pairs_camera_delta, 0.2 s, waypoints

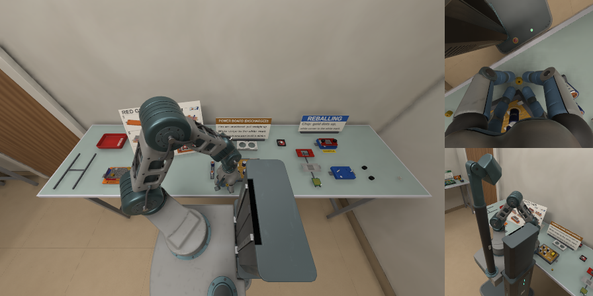R 27 185 770, 0 62 79, -26 -76 60, 28, tips 0 -24 157, 23 0 158, 0 23 158, -23 0 157. Base. Head -90 52. Camera 746, 0 -62 -79

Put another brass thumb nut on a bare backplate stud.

position x=-1 y=+5 z=+6 rotation rx=+0.3 ry=+0.3 rz=+0.4 grip=-1 thumb thumb_x=+0 thumb_y=+0 thumb_z=+0 index index_x=+0 index_y=+0 index_z=+0 middle middle_x=+0 middle_y=+0 middle_z=+0 ring ring_x=-1 ring_y=+0 ring_z=+0 | base forward=+0 left=+0 turn_left=+0.0
